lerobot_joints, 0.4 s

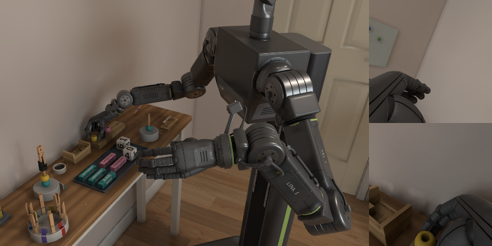R joints -2 37 2 83 53 -36 28, 515 -399 40, 29 48 -83, 86 -51 0, 26, tips 13 20 104, 20 58 105, 6 59 106, -9 34 55, -18 33 50. L joints -5 45 42 130 74 -61 62, 452 348 450, 54 -76 -37, -84 -51 -17, 81, tips 13 10 103, 18 -89 104, 3 -89 105, -11 -90 102, -24 -88 86. Torso joints 800. Base. Camera 614 921 853, -30 -81 -49, -95 32 5
{"right_j1.pos": -1.8, "right_j2.pos": 37.1, "right_j3.pos": 2.0, "right_j4.pos": 82.6, "right_j5.pos": 52.8, "right_j6.pos": -36.3, "right_j7.pos": 27.7, "right_grip.pos": 32, "right_thumb_x.pos": 12.6, "right_thumb_y.pos": 20.0, "right_thumb_z.pos": 104.2, "right_index_x.pos": 20.3, "right_index_y.pos": 57.8, "right_index_z.pos": 105.5, "right_middle_x.pos": 5.8, "right_middle_y.pos": 58.9, "right_middle_z.pos": 105.5, "right_ring_x.pos": -8.6, "right_ring_y.pos": 34.3, "right_ring_z.pos": 55.4, "right_little_x.pos": -17.7, "right_little_y.pos": 33.1, "right_little_z.pos": 50.2, "left_j1.pos": -5.0, "left_j2.pos": 44.7, "left_j3.pos": 41.6, "left_j4.pos": 130.4, "left_j5.pos": 74.5, "left_j6.pos": -61.3, "left_j7.pos": 61.7, "left_grip.pos": 100, "left_thumb_x.pos": 12.6, "left_thumb_y.pos": 10.3, "left_thumb_z.pos": 103.3, "left_index_x.pos": 17.8, "left_index_y.pos": -89.0, "left_index_z.pos": 104.3, "left_middle_x.pos": 3.3, "left_middle_y.pos": -89.5, "left_middle_z.pos": 105.3, "left_ring_x.pos": -10.6, "left_ring_y.pos": -90.1, "left_ring_z.pos": 102.1, "left_little_x.pos": -23.6, "left_little_y.pos": -87.9, "left_little_z.pos": 85.7, "t1.pos": 799.9, "forward.pos": 0.0, "left.pos": 0.0, "turn_left.pos": 0.0}

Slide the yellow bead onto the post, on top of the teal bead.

{"right_j1.pos": -1.7, "right_j2.pos": 37.5, "right_j3.pos": 2.2, "right_j4.pos": 83.3, "right_j5.pos": 52.6, "right_j6.pos": -37.5, "right_j7.pos": 28.6, "right_grip.pos": 7, "right_thumb_x.pos": 13.7, "right_thumb_y.pos": 29.6, "right_thumb_z.pos": 102.2, "right_index_x.pos": 19.4, "right_index_y.pos": 52.0, "right_index_z.pos": 104.0, "right_middle_x.pos": 5.1, "right_middle_y.pos": 52.5, "right_middle_z.pos": 103.6, "right_ring_x.pos": -8.6, "right_ring_y.pos": 34.2, "right_ring_z.pos": 53.9, "right_little_x.pos": -17.7, "right_little_y.pos": 33.1, "right_little_z.pos": 48.7, "left_j1.pos": -5.1, "left_j2.pos": 44.7, "left_j3.pos": 41.7, "left_j4.pos": 130.4, "left_j5.pos": 74.5, "left_j6.pos": -61.3, "left_j7.pos": 61.7, "left_grip.pos": 100, "left_thumb_x.pos": 12.6, "left_thumb_y.pos": 10.3, "left_thumb_z.pos": 103.3, "left_index_x.pos": 17.8, "left_index_y.pos": -89.0, "left_index_z.pos": 104.3, "left_middle_x.pos": 3.3, "left_middle_y.pos": -89.5, "left_middle_z.pos": 105.3, "left_ring_x.pos": -10.6, "left_ring_y.pos": -90.1, "left_ring_z.pos": 102.1, "left_little_x.pos": -23.6, "left_little_y.pos": -87.9, "left_little_z.pos": 85.8, "t1.pos": 799.9, "forward.pos": 0.0, "left.pos": 0.1, "turn_left.pos": 0.0}
